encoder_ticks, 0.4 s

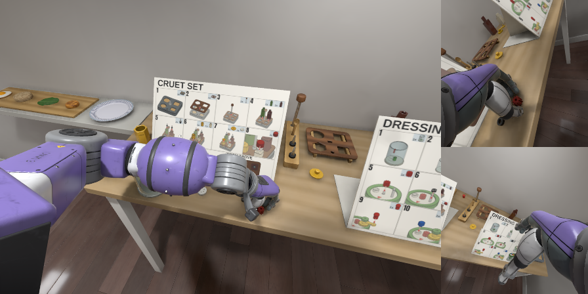R joints 4 135 31 116 111 -58 48, 415 -222 1326, 0 0 -100, 100 0 0, 96, tips 15 -12 123, 21 106 124, 4 106 125, -13 107 122. L joints 65 47 -82 116 34 -55 46, 420 80 919, 0 0 -100, -85 53 0, 30, tips 15 -24 124, 24 -69 126, 7 -70 126, -10 -40 66. Torso joints 522. Base. Head 28 42. Camera 98 39 1425, 66 35 -67, 47 -88 0
2098,3581,2396,3362,3312,1385,2591,96,15,-12,123,21,106,124,4,106,125,-13,107,122,2790,2586,1117,3363,2431,1419,2572,30,15,-24,124,24,-69,126,7,-70,126,-10,-40,66,522,0,0,2048,2367,2526

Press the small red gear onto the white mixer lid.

2098,3581,2396,3362,3312,1385,2591,96,15,-12,123,21,106,124,4,106,125,-13,107,122,2790,2586,1117,3364,2430,1419,2573,18,15,-29,124,24,-62,126,7,-63,126,-10,-40,66,522,0,0,2048,2366,2524
